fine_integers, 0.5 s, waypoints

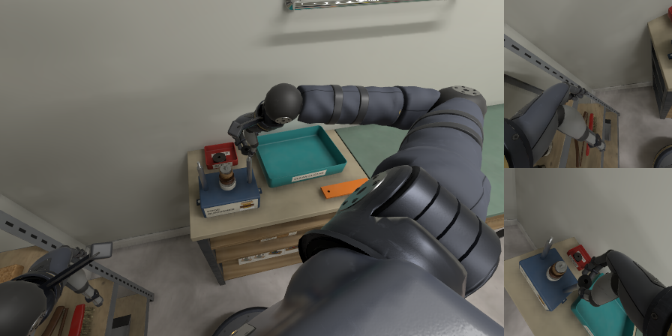R 433 -336 254, 0 0 -100, 100 -10 0, 24, tips 15 27 124, 24 66 125, 6 65 125, -10 43 56, -22 42 51. L 420 120 201, 0 0 -100, -100 0 0, 96, tips 15 12 123, 21 -106 124, 4 -106 125, -13 -107 122, -28 -104 102. Base. Head -43 50. Camera 106 -53 686, 47 -44 -77, -68 -73 0
43298,-33557,25425,-23244,-21101,-26,2390,1543,2672,12403,2395,6573,12543,555,6550,12492,-995,4342,5565,-2209,4180,5111,42026,11989,20123,-22201,22174,12,9600,1510,1202,12308,2107,-10567,12423,402,-10621,12530,-1250,-10690,12154,-2810,-10438,10221,0,0,0,-7495,8756

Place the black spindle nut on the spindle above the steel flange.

47999,-28570,21221,-22672,-21722,28,941,1707,4274,11946,2266,5698,12316,544,5786,12206,-1007,4284,5576,-2156,4142,5111,42043,12019,20121,-22206,22182,8,9600,1510,1202,12308,2107,-10567,12423,402,-10620,12530,-1250,-10691,12154,-2810,-10438,10221,14,-1,-2,-7493,8756
